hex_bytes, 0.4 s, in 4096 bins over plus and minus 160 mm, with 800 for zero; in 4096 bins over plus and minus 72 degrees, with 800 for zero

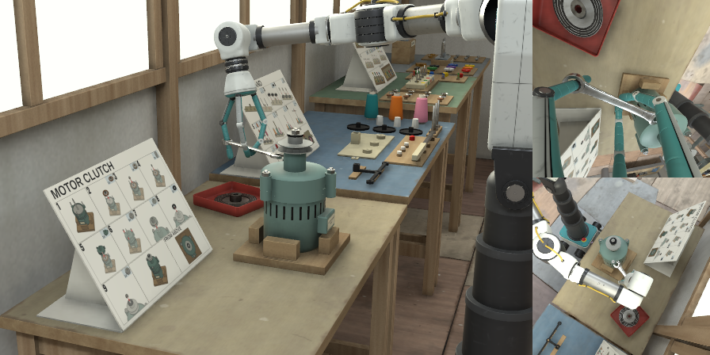R -37 500 1836, 16 96 -23, 73 -28 -62, 43, tips 0 -71 200, 0 1 197, -11 0 199. Base. Camera 696, 0 29 96, 100 -1 0

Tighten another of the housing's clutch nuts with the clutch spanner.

88084E80E80A7DB879D258007E17FE8008008007E57F6800800800800
